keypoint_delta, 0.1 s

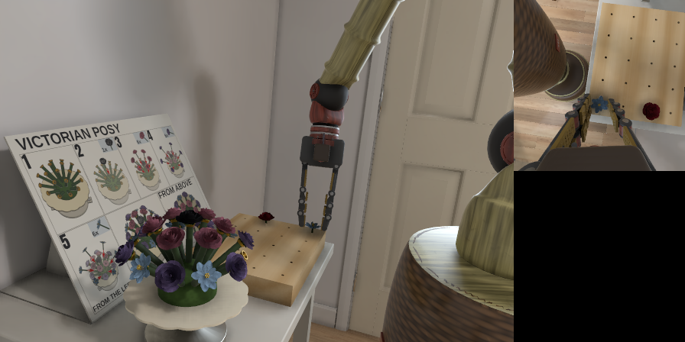R 149 319 851, -5 97 -24, -98 -1 19, 35. Base. Camera 390, 2 25 97, 100 -7 0

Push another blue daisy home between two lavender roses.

R500469501495499499504499497 B500500500
